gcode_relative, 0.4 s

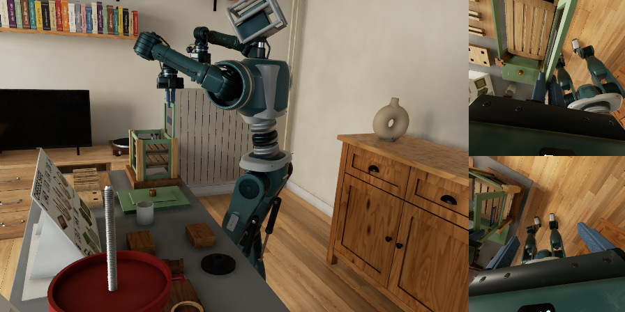R 397 -126 460, 0 0 -100, 0 -100 0, 110. L 401 98 350, -12 9 -99, -62 -78 0, 7. Base. Camera -609 1411 593, 44 -85 -27, -88 -47 6

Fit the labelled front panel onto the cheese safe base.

T2 G91 G1 X0.2 Y0.1 Z-70.1 A0.0 B0.0 C0.0 S0.5
